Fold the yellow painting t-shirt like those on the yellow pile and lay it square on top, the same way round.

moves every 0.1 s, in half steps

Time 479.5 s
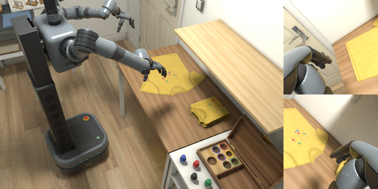C547 R529757527501600500584499555096t517487622i529606624m506607625r482607621e451660469 L480748638499600500417499445096t517513622i529394623m506393625r482393621e391739669

hold
R508500490500504500500
R520502476500508500500
R532506464500514500500
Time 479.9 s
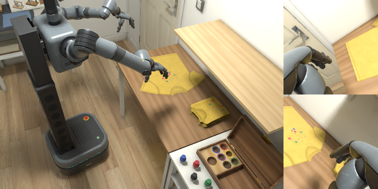C547 R532758524501600500586499551096t517487622i529606624m506607625r482607621e451661469 L480748638499600500417499445096t517513622i529394623m506393625r482393621e391739669

R538508458500518500500
R544506452500518500500
R548506448500520500500
R552508442498522500500
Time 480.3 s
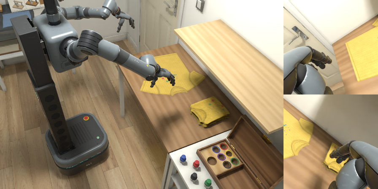C547 R542759513500600501593500538096t517487622i529606624m506607625r482607621e454662469 L480748638499600500417499445096t517513622i529394623m506393625r482393621e391739669

R554508440498524500500
R554508440500524500500
R554508438500524498500e526506516
R554506440498524498500e528506518
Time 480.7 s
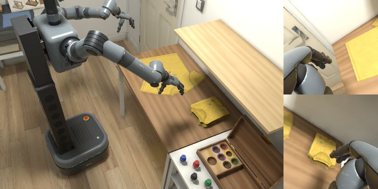C547 R554761499500600500598500520096t517487622i529606623m506607625r482607621e460664471 L481748638499600500417499445096t517513622i529394623m506393625r482393621e391739669

R552506442498522498500e528512514
R548506446500520498500e528512516
R544508450500520500500e528514516
R540506456498518500500
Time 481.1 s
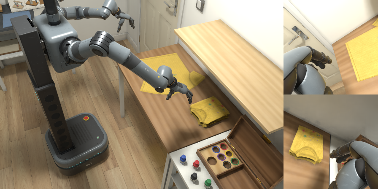C547 R564763489499600501600500507096t517487622i529606623m506607625r482607621e466667475 L480748638499600500417499445096t517513622i529394623m506393625r482393621e391739669

R534504462498514498500
R522502476500510498500
hold
R500500498
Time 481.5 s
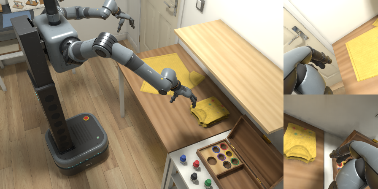C547 R569763483500600501600500499096t517487622i529606623m506607625r482607621e469670476 L481748638499600500417499445096t517513622i529394623m506393625r482393621e391739669

hold
hold
R500504500 L500504500
R500512500e500512502 L500512500e500512500
R500524500e500526502 L500526500e500526500
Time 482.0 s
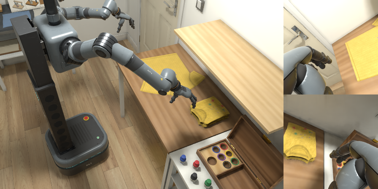C547 R569765483500600500600500499096t517487622i529606623m506607625r482607621e469671476 L480749638499600500417499445096t517513622i529394623m506393625r482393621e391740669

R500536500e500538500 L500538500e500538500
R500546502e502544498 L500546500e498544500
R500554500e504548498 L500552500e496546500
R500548500e502544500 L500546500e498544500
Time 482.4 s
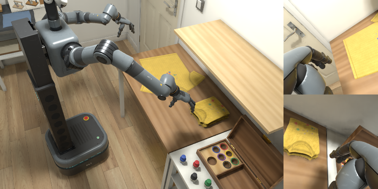C547 R569773484500600500600500499096t517487622i529606623m506607625r482607621e470680476 L480758638499600500417499445096t517513622i529394623m506393625r482393621e391749669

R500540500e500540500 L498540502e500542500
R500538500e500540500 L498538500e500540500
R500538500e500540500 L500540500e500540500
R500540500e500540500 L500540500e500540500
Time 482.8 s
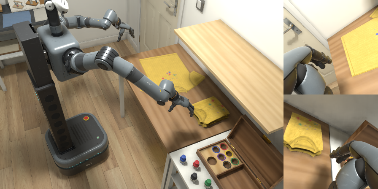C547 R569783483500600500600500499096t517487622i529606623m506607625r482607621e470689476 L480767638499600500417499445096t517513622i529394623m506393625r482393621e391758669

R500540500e500540500 L500540500e500540500
R500538500e500540500 L500538500e500540500
R500538500e500540500 L500538500e500540500
R500538500e500540500 L500538500e500540500
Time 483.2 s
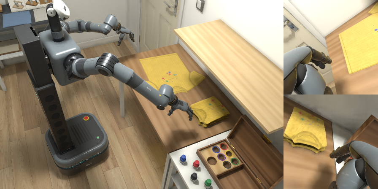C547 R569792483500600500600500499096t517487622i529606623m506607625r482607621e470698476 L480776638499600500417499445096t517513622i529394623m506393625r482393621e391767669

R498538500e500538500 L500538500e500540500
R498536500e498538500 L500536500e500538500
R500532500e498536502 L498532500e502536502
R500522500e496530502 L498522500e504530502
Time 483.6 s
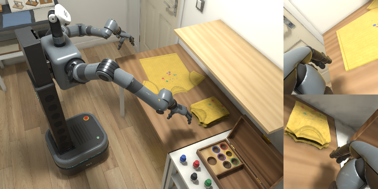C547 R569801483500600500600500499096t517487622i529606623m506607625r482607621e469706476 L480785638499600500417499445096t517513622i529394623m506393625r482393621e391776669

Re498514502 L500510500
hold
hold
hold
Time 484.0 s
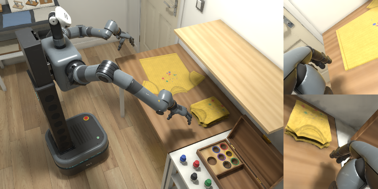C547 R569802483500600500600500499096t517487622i529606623m506607625r482607621e469708476 L480786638499600500417499445096t517513622i529394623m506393625r482393621e391778669

R500502500
hold
R502500502500500498500
R506498510504498494500
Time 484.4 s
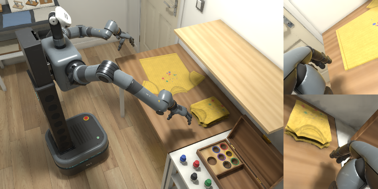C547 R569802483500600500600500499096t517487622i529606623m506607625r482607621e469708476 L480787638499600500417499445096t517513622i529394623m506393625r482393621e391778669

R514496520508496486500
R522492530512496478500
R526490538516496472500
R530488548516498468500
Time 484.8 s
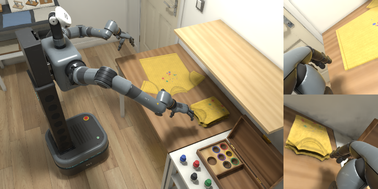C547 R574800490516598509599484501096t517487622i529606623m506607625r482607621e467713468 L480787638499600500417499445096t517513622i529394623m506393625r482393621e391778669

R528490558516502468500e492556452
R522494568514506472500e496574450
R512506582510510480500e506588458
R498512600506510490500e516598472
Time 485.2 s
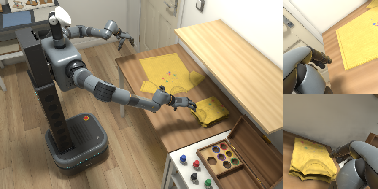C547 R579798505536592518593465495096t517487622i529606623m506607625r482607621e466728459 L480787638499600500417499445096t517513622i529394623m506393625r482393621e391778669

R480518620500504502500e524602488
R458522636494496514500e532600506
R438514656490486522500e542592526
R418508660486474526500e546582540
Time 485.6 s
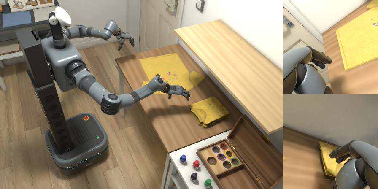C547 R571803535527595516596473498096t517487622i529606623m506607625r482607621e474750460 L480787638499600500417499445096t517513622i529394623m506393625r482393621e391778669

R402496658484464526500e544570548
R392488642482458524500e542556554
R394480620480456520500e538540554
R406478596482458516500e532532550
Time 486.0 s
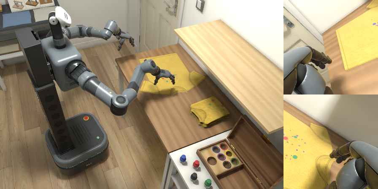C547 R547801566507600507595492529096t517487622i529606623m506607625r482607621e483762471 L480787638499600500417499445096t517513622i529394623m506393625r482393621e391778669

R424478570486466512500e524524542
R448484542490476506500e516514530
R474490520496486504500
R492498506
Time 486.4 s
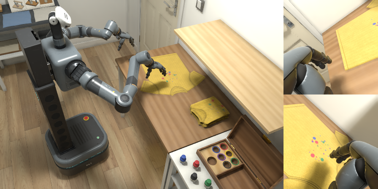C547 R535797576500600500588500548096t517487622i529606623m506607625r482607621e487766478 L480787638499600500417499445096t517513622i529394623m506393625r482393621e391778669

hold
hold
hold
B502500497
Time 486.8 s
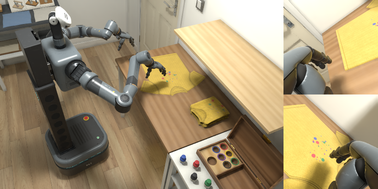C547 R535797576500600500588500548096t517487622i529606623m506607625r482607621e487766478 L480787638499600500417499445096t517513622i529394623m506393625r482393621e391778669

B510500484
B522499466
R506504498 L508502500 B530499452
B531499451
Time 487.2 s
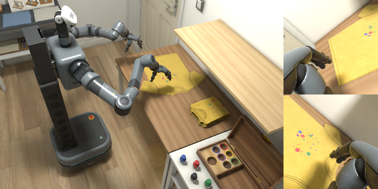C547 R545797564500600500593500538096t517487622i529606623m506607625r482607621e487766473 L498787632499600500411499454096t517513622i529394623m506393625r482393621e409778672

R502502498500500500500 B525499461
B514500479
R492494502 L490496500
hold
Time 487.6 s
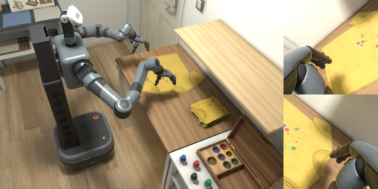C547 R550797557500600500595500532096t517487622i529606623m506607625r482607621e486766468 L507787627499600500409499459096t517513622i529394623m506393625r482393621e425778673

hold
hold
hold
L500500500
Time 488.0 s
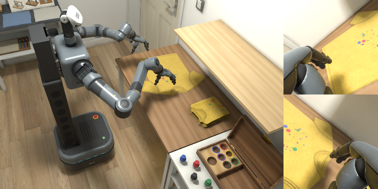C547 R550797558500600500594500533096t517487622i529606623m506607625r482607621e487766469 L507787628499600500409499459096t517513622i529394623m506393625r482393621e424778673

hold
hold
hold
R502508500t500501500i500499500m500499500r500499500 L506512510t500499500i500501500m500501500r500501500
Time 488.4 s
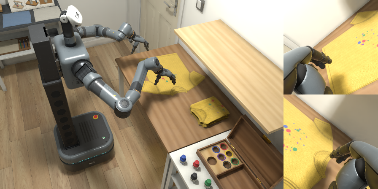C547 R550797558500600500594500533096t517487622i529606623m506607625r482607621e487766469 L507787628499600500409499459096t517513622i529394624m506393625r482393621e424778673

R504516502t500506502i499494501m500493500r501493500 L512524520500502500500t500494502i499506501m500507500r501507500
R506522504t500511502i499489501m500488500r501488500 L518532528500504500500t500489502i499511501m500512500r501512500
R506524506t500514501i499485501m500488500r501488500 L522536532500504500500t500486501i499514501m500512500r501512500
R508526504t500513500i499487500m500488500r501488500 L524542534500504498500t500487500i499513500m500512500r501512500
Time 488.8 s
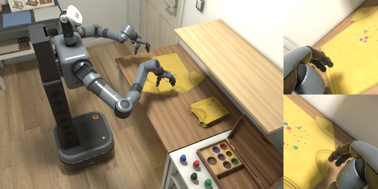C547 R551802559500600500594500533077t517500624i528592625m506595625r483594621e487768470 L511794634499600500408499461077t517500624i528407625m506405625r483405621e420779674

R510528504t500510499i499489500m500488500r501488500 L526544538500504498500t500491499i499511500m500512500r501512500
R508532504500502500500t500505500i500496500m500494500r500495500 L526548540500504500500i500504500m500505500r500505500
R508532504t500505500i500496500m500495500r500495500 L526548540500504498500t500495500i500504500m500505500r500505500
R508530506t500506500i500498500m500499500 L526548540500504498500t500494500i500502500m500501500
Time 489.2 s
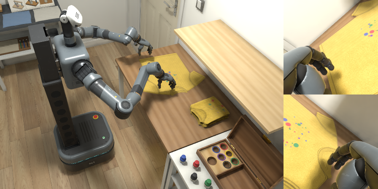C547 R554809560500600500595500532060t517508624i527585625m506586625r484586621e487771471 L517805643499600500406499465061t517492623i527415625m506414625r484414621e417782675

R508530506t500513500i500494500m500498500 L524546538500504498500t500487500i500506500m500503500
R508528504t500502500i500498500 L524542536500504498500t500497500i500501500m500501500
R506526504t500498500i500501500m500498500 L522538532500504500500t500502500m500502500
R506522502 L518532528500504500500m500501500
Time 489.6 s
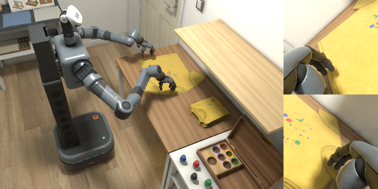C547 R555815561500600500595500532054t517512624i527582625m506584625r484584621e487774473 L522814651499600500405499468055t517488623i527417625m506416625r484416621e416783674

R506518502 L514526522
L508514512
R500502500 L502504504500500498500
hold
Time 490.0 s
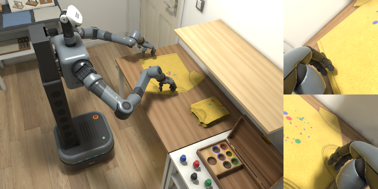C547 R556817561500600500595500532056t517511624i527584625m506584625r484584621e487776474 L523817653500600500405500468057t517490623i527417625m506416625r484416621e415784674

hold
hold
hold
R500502500500502500500 L500502500
R500504502 L500506500
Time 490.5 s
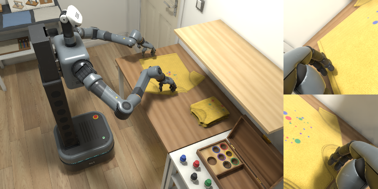C547 R556817561500600500595500531056t517511624i527584625m506584625r484584621e487776474 L523817653500600500405500468057t517490623i527417625m506416625r484416621e415784674

R500508504 L500510498
R500508504 L500512498
R500508504 L498512500
R500508504 L498512500
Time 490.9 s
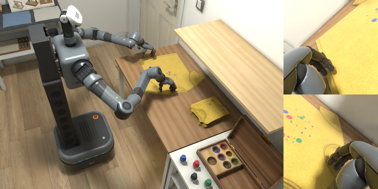C547 R556819562500600500595500531056t517511624i527584625m506584625r484584621e487777474 L523820653500600500405500468057t517490623i527417625m506416625r484416621e415785674

R500508504 L500512500
R500508504 L500512500
R500510502 L498510500
R500508502 L498510500
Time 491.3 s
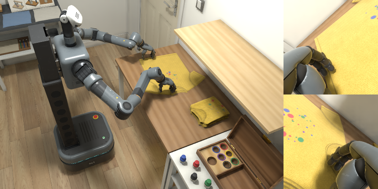C547 R556821563500600500595500531056t517511624i527584625m506584625r484584621e487778475 L523822653500600500405500468057t517490623i527417625m506416625r484416621e414786673

R500508502 L500510498e500496502
R500508504 L500510498e500496502
L500506500
hold
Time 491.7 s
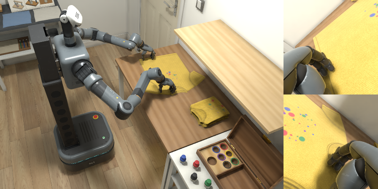C547 R556822563500600500595500531056t517511624i527584625m506584625r484584621e487779476 L523824653500600500405500468057t517490623i527417625m506416625r484416621e414786674

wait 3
R500500500 L500500500
R500504500 L500504500
R500506500 L500506500
R500506500 L500506500
